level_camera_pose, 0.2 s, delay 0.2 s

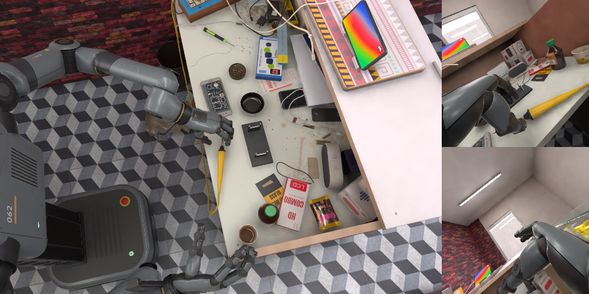R -2 719 51, 44 -8 89, 79 -43 -43, 96, tips 17 -13 122, 29 106 124, 6 107 125, -18 107 121. L -18 970 367, 31 93 -17, -94 32 5, 43, tips 17 -17 123, 26 -77 124, 6 -77 125, -15 -77 121. Camera 1033, -1 94 34, 100 1 0
R499680263544492589579457457096t500500500i500500500m500500500r500500500 L496742342531593483406532505043t500500500i500500500m500500500r500500500

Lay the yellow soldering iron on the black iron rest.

L497747332522597490403523507044t500501500
